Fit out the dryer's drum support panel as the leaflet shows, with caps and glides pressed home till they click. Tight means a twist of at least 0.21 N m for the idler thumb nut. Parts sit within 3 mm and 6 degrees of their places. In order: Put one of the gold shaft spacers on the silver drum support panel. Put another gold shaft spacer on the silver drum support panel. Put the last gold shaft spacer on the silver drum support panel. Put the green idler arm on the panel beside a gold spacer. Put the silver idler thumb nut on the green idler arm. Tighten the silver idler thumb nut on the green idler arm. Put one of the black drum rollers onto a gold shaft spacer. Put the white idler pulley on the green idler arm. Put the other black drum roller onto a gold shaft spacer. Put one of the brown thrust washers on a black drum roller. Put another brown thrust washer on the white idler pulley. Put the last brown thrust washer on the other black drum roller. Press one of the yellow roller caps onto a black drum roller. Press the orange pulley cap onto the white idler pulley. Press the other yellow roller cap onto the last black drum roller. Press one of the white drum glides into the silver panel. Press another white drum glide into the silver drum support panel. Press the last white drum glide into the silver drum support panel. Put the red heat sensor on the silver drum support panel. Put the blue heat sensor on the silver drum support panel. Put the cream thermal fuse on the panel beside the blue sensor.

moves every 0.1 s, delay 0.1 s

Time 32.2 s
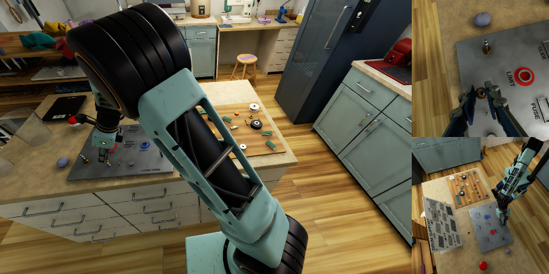C548 R398633341454588493486500599021e480520294

R500506500
R500506500
R501505500
R501505500
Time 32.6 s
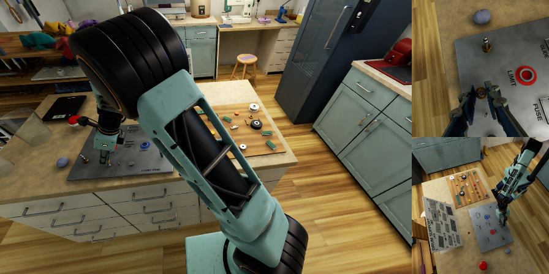C548 R398636341454588493487500599021e479521295

R500505500
R499506500
R500505500
R500505500
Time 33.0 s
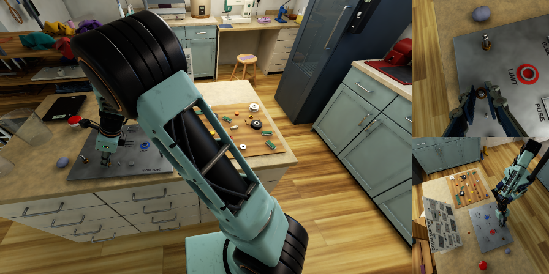C548 R398638341454588493487500599021e479522296

R500506500
R500506500
R500505500
R500504500
